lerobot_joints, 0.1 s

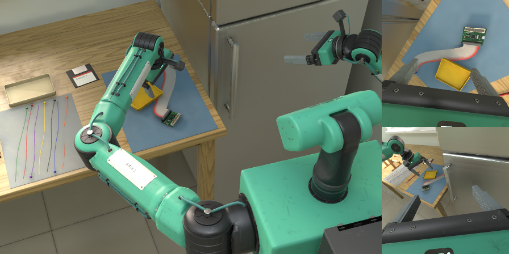R joints 50 45 -25 124 -116 70 17, 602 -171 323, 67 60 -44, 65 -76 -3, 110. L joints 81 31 -76 69 80 -77 76, 785 197 123, 25 -20 -95, -60 74 -31, 110. Torso joints 585. Camera -576 450 1463, 64 -16 -75, -26 -97 -1
{"right_j1.pos": 49.9, "right_j2.pos": 45.0, "right_j3.pos": -25.4, "right_j4.pos": 124.4, "right_j5.pos": -115.8, "right_j6.pos": 69.8, "right_j7.pos": 17.1, "right_grip.pos": 100, "left_j1.pos": 80.8, "left_j2.pos": 31.2, "left_j3.pos": -76.2, "left_j4.pos": 68.6, "left_j5.pos": 80.4, "left_j6.pos": -76.7, "left_j7.pos": 75.5, "left_grip.pos": 100, "t1.pos": 585.4}

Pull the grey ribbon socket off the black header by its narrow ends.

{"right_j1.pos": 50.5, "right_j2.pos": 44.9, "right_j3.pos": -25.3, "right_j4.pos": 124.3, "right_j5.pos": -115.5, "right_j6.pos": 70.2, "right_j7.pos": 17.2, "right_grip.pos": 100, "left_j1.pos": 85.9, "left_j2.pos": 29.1, "left_j3.pos": -82.3, "left_j4.pos": 64.1, "left_j5.pos": 89.3, "left_j6.pos": -84.0, "left_j7.pos": 76.7, "left_grip.pos": 100, "t1.pos": 581.8}
